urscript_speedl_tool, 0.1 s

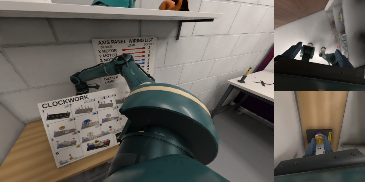R -324 455 484, 3 100 0, 57 -1 -82, 25. L -284 648 -115, -8 99 8, 18 -7 98, 110. Base. Head -72 34. Camera 1313, 0 57 82, 100 0 0

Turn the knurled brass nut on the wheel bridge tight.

speedl(in_tool([0.002, 0.003, 0.001, 0.00, 0.00, 0.40]), a=5) # right
rq_move(175) # right
speedl(in_tool([0.000, 0.000, 0.000, 0.00, 0.00, 0.00]), a=5) # left
rq_move(0) # left
set_base([0.000, 0.000, 0.00])
set_head([0.00, 0.00])
